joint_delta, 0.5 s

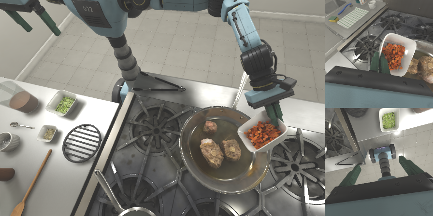R joints 133 11 -95 85 -48 97 -105, 357 3 369, 0 0 -100, 0 -100 0, 110. L joints 30 95 -35 73 64 -38 17, 426 811 191, 59 57 -57, 47 -82 -33, 4. Torso joints 316. Camera 675 539 666, -39 -19 -90, -27 96 -8

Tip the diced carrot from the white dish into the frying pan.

R501501501501500500500500 L540574323689046512951497
